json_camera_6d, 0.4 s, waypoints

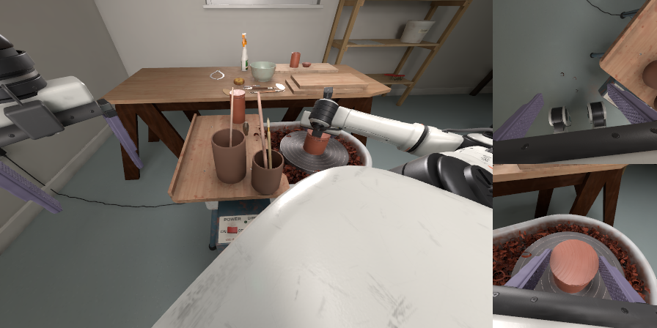R 305 -135 687, 37 1 93, 87 35 -35, 93. L -279 31 312, 0 72 70, 66 -53 54, 128. Camera 436, 0 -72 -70
{"right": {"position": [0.305, -0.135, 0.687], "rotation": [0.324, -0.938, -0.120, 0.870, 0.345, -0.351], "gripper": 0.093}, "left": {"position": [-0.279, 0.031, 0.312], "rotation": [-0.751, -0.461, 0.472, 0.660, -0.525, 0.537], "gripper": 0.128}}

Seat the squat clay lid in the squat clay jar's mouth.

{"right": {"position": [0.305, -0.135, 0.687], "rotation": [0.324, -0.938, -0.120, 0.870, 0.346, -0.351], "gripper": 0.128}, "left": {"position": [-0.279, 0.031, 0.312], "rotation": [-0.752, -0.461, 0.472, 0.660, -0.525, 0.537], "gripper": 0.128}}
